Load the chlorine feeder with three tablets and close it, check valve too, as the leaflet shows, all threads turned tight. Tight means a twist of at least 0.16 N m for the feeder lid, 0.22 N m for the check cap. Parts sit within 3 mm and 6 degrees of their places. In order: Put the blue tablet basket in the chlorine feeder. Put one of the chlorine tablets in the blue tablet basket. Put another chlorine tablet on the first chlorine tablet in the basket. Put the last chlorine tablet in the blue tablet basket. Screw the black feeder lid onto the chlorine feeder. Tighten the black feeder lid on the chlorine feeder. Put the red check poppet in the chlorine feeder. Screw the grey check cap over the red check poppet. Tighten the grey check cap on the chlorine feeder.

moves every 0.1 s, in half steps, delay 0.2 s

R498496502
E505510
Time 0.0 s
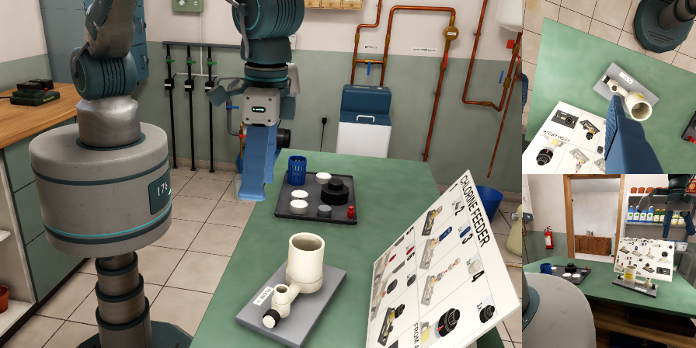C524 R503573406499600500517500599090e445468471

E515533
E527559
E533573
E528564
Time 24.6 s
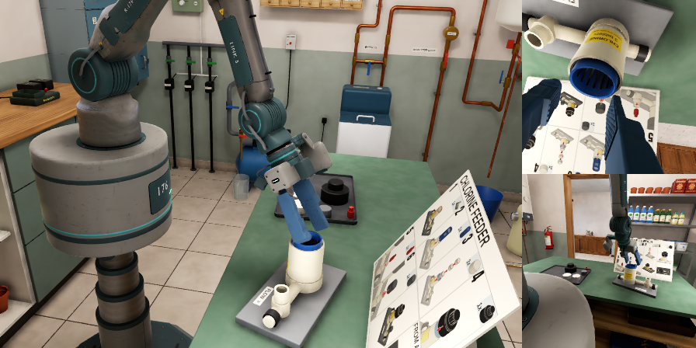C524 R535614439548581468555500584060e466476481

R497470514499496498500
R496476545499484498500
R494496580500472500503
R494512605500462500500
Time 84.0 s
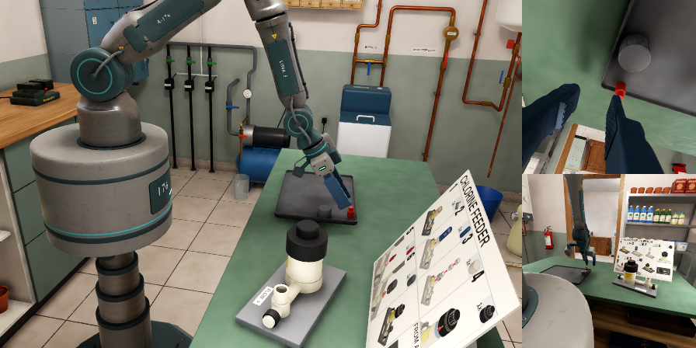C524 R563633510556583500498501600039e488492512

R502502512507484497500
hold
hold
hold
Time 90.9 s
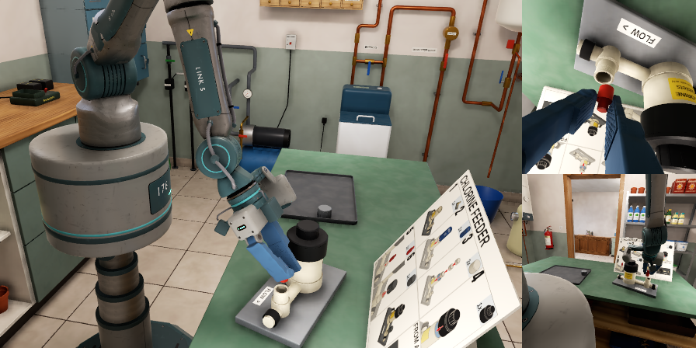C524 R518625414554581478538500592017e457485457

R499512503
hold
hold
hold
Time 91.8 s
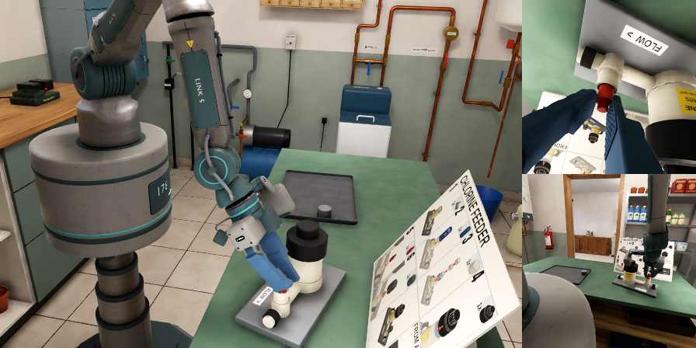C524 R518628413554581477539500592021e458488456

R500496504
R500496506
R501496508
hold
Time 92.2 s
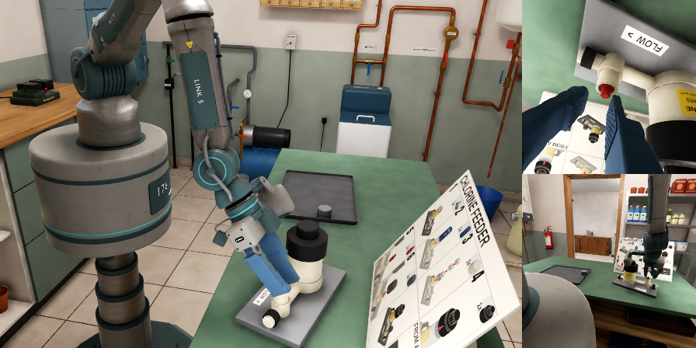C524 R518628413555581477539500592029e458488456

hold
hold
R496478502493504505500
R494458502488506507503
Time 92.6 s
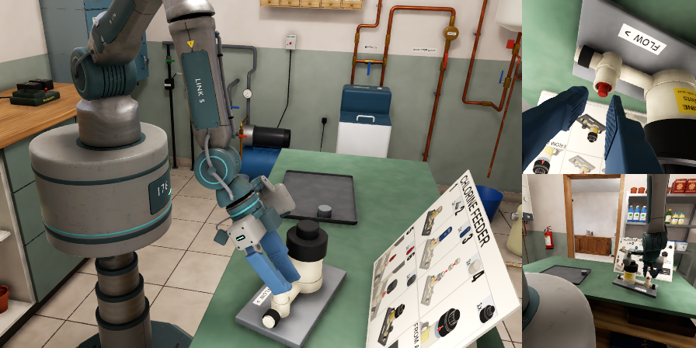C524 R519628414555581477539500592029e458487456

R486434523487504512500
R476424542491502516506
R475432559496500519500
R480450569500498517500
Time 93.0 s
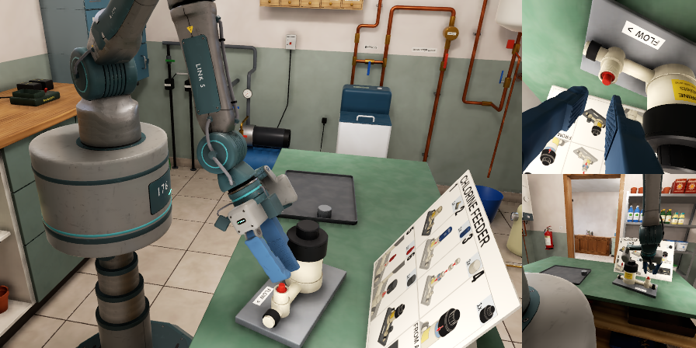C524 R517618416548582470541509591034e455476467

R489462578503498516504
R504480600510494516500
R520500624517492513503
R533518632519492513500
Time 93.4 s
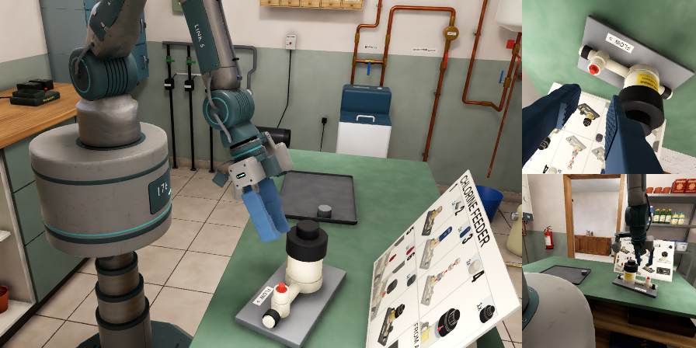C524 R513608432538588471539514591039e452467481

R541528632519492513503
R546534630517492513500
R548536630515492514503
R548538627513492515500
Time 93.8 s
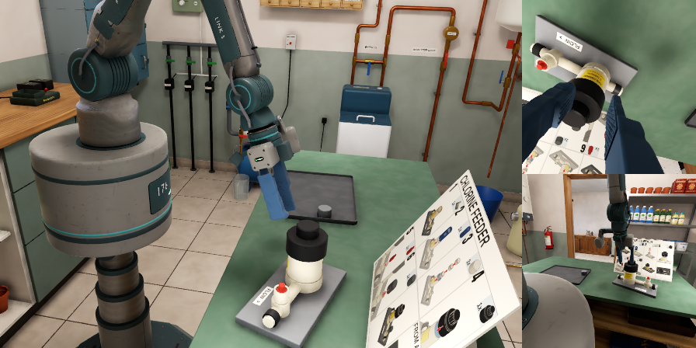C524 R520613458531594485532505595045e460469490

R551540625513492517503
R552544620511492518500
R553546616509492516503
R555548612509494516500
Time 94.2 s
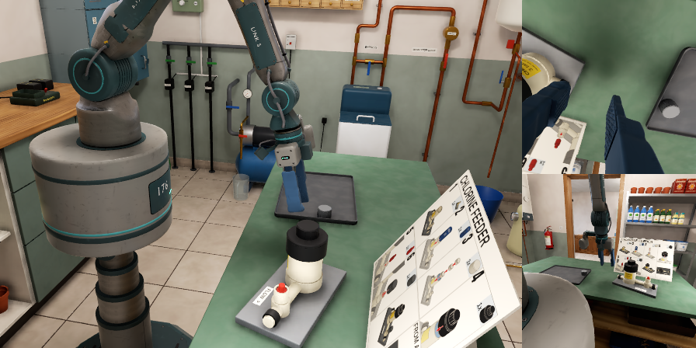C524 R531621484519598494527500596051e473476501

R556548607506494517503
R553546596504494516500
R545542580503494514500
R531530557502496510500
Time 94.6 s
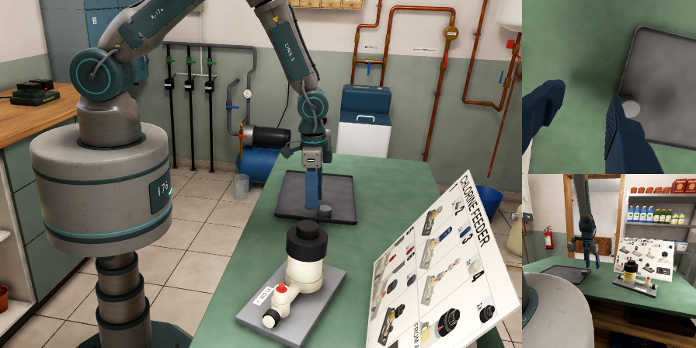C524 R543632507506600499523500597057e486489513

R520518535
R509506514
R503500504502500500500
hold
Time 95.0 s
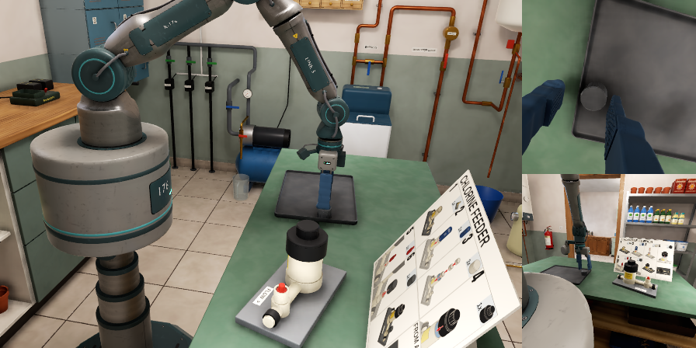C524 R549638518500600499521501598057e491496518

R498498498
hold
hold
R497498496
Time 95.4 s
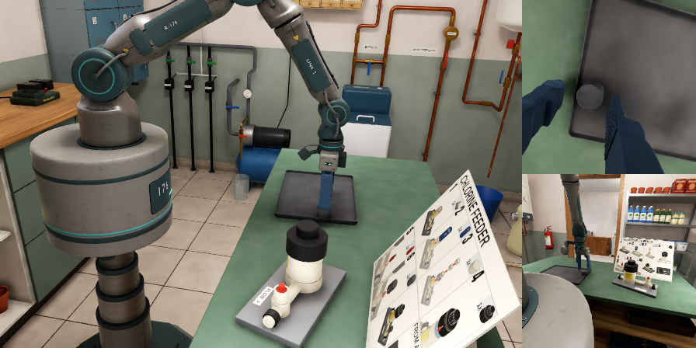C524 R549638518500600500521500598057e491497517

hold
R497498496
hold
hold
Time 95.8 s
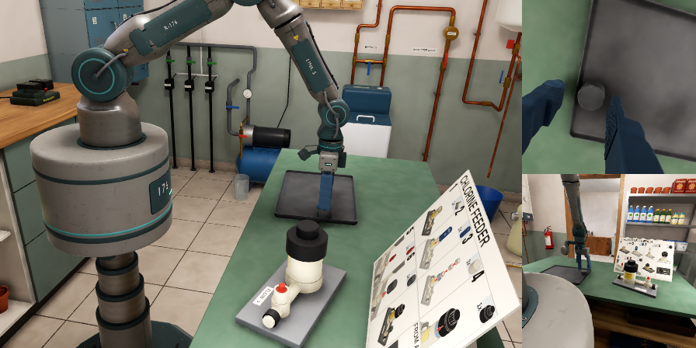C524 R549638518500600500521500598057e491497517

hold
R499512496
R499528494
R498532492
R498526492
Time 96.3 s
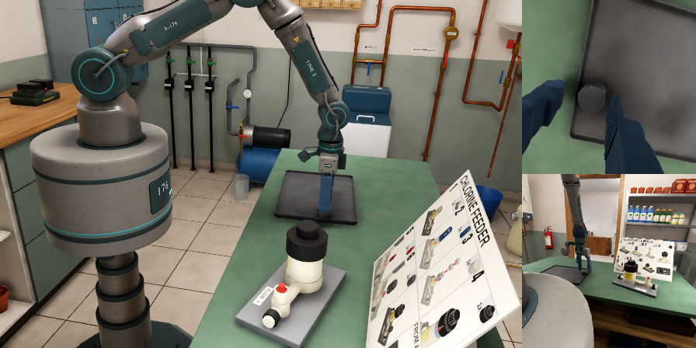C524 R549641517500600500520500598057e493499517

R497514496
hold
hold
R498496498500500500475
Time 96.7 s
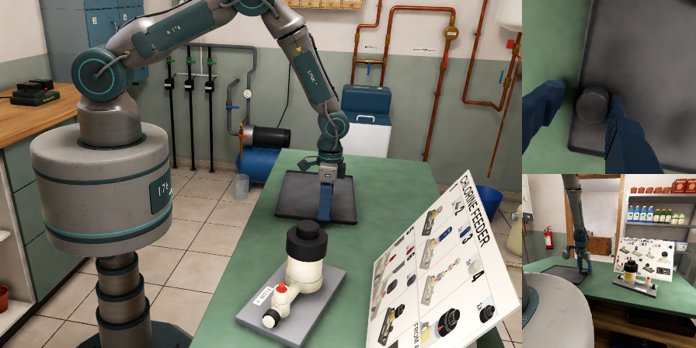C524 R549645517500600500521500598057e494502516

hold
hold
hold
hold
hold
